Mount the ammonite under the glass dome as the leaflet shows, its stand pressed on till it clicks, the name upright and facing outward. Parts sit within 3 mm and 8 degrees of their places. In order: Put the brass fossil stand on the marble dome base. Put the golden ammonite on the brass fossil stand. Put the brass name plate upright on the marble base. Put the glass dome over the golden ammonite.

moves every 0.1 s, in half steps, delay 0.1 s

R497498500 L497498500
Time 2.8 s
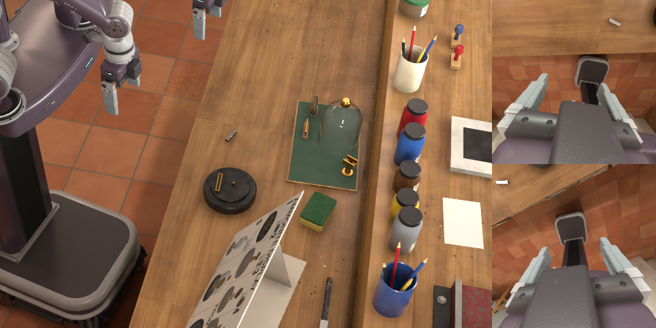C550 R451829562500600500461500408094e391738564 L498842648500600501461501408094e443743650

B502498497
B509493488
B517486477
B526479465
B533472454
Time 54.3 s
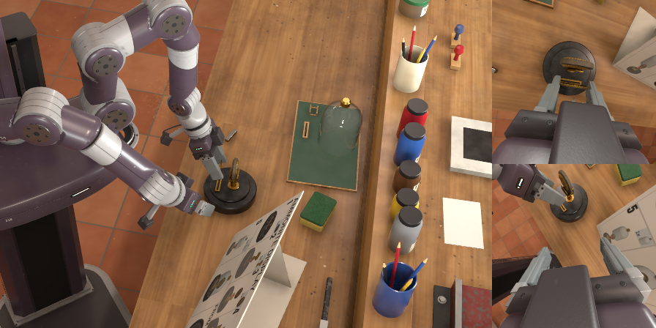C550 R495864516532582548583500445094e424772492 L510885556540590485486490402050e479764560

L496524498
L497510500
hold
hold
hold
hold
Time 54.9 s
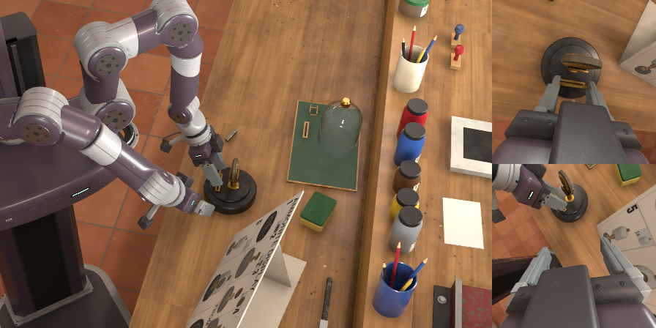C550 R495864516532582548583500445094e424772492 L510889556540590485486490401050e481767561

L499506499
L499514499
L499514499
L497508500
hold
L494498500
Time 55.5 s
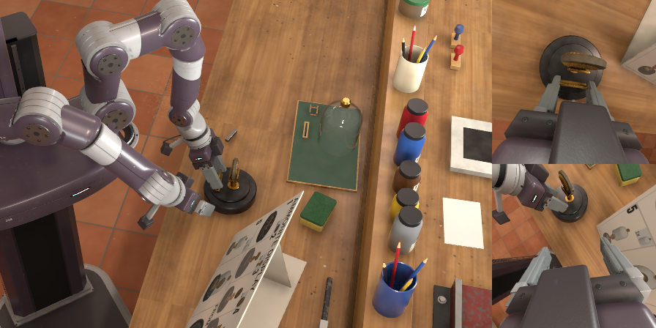C550 R495864516532582548583500445094e424772492 L510892555540590485486490401050e482770562

L494498500
L496500501
L497502503
L498502504501498501500
L500502503508498500500
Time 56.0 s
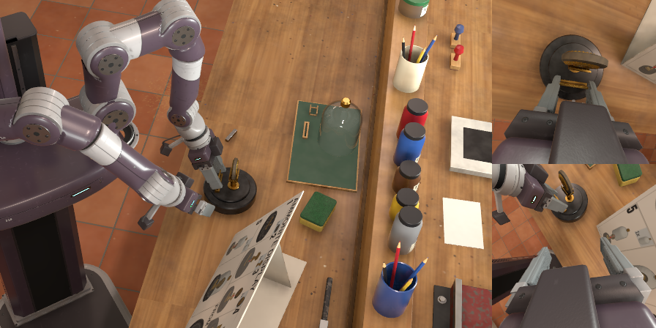C550 R495864516532582548583500445094e424772492 L510892556540590485486490401050e482770562

L497504500516500499500
L497504497514500498500
L497504497510500499500e505506485
L496502498
hold
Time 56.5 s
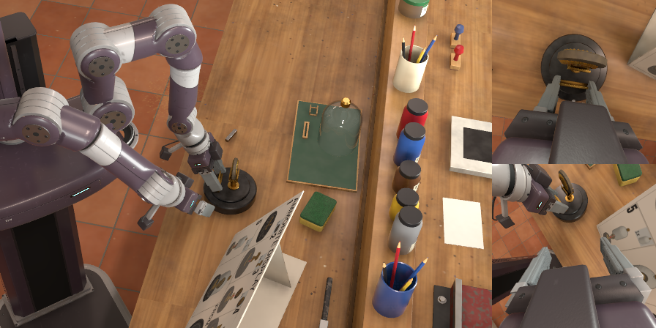C550 R495864516532582548583500445094e424771492 L510893556541591494487500401050e481771557

hold
hold
L497500500500500500515
hold
hold
hold
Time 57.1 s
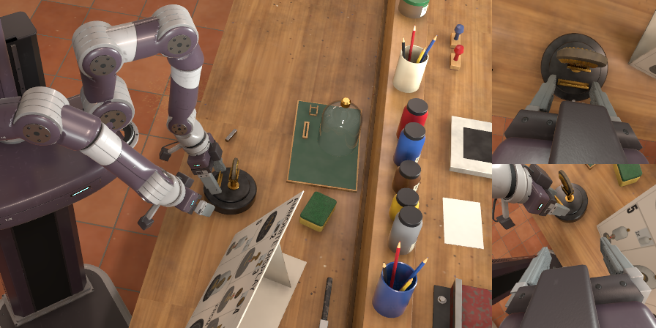C550 R495864516532582548583500445094e424772492 L510894556541591494487500401065e481772557

hold
hold
L496480498
L494458500
L494432503
L497416506
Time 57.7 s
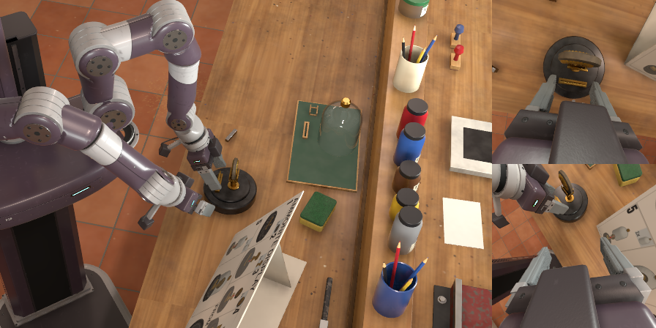C550 R495864516532582548583500445094e424772492 L509886556541591494487500401065e477764556

L511408512
L531412521499500499497
L554424534
L572440544500500497500
L586454550
